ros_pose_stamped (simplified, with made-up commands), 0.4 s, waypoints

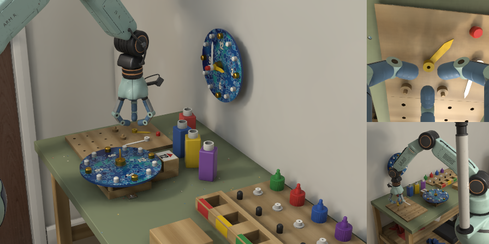R 502 196 40, 1 0 -100, -42 -91 0, 26, tips 0 -21 133, 18 11 133, -18 10 133. Base. Camera -145 -1325 779, 43 81 -41, 88 -47 1
pose: {position: {x: 0.5023, y: 0.1964, z: 0.0397}, orientation: {x: -0.976, y: 0.216, z: -0.003, w: 0.001}}
gripper: {position: 0.0261}
thumb: {thumb_x: 0.0000, thumb_y: -0.0210, thumb_z: 0.1330}
index: {index_x: 0.0182, index_y: 0.0107, index_z: 0.1333}
middle: {middle_x: -0.0184, middle_y: 0.0102, middle_z: 0.1329}
base: {forward: 0.0000, left: 0.0000, turn_left: 0.000}

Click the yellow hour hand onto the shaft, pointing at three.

pose: {position: {x: 0.5012, y: 0.1948, z: 0.0178}, orientation: {x: -0.976, y: 0.216, z: -0.003, w: 0.001}}
thumb: {thumb_x: 0.0000, thumb_y: -0.0211, thumb_z: 0.1331}
index: {index_x: 0.0184, index_y: 0.0107, index_z: 0.1332}
middle: {middle_x: -0.0185, middle_y: 0.0102, middle_z: 0.1329}
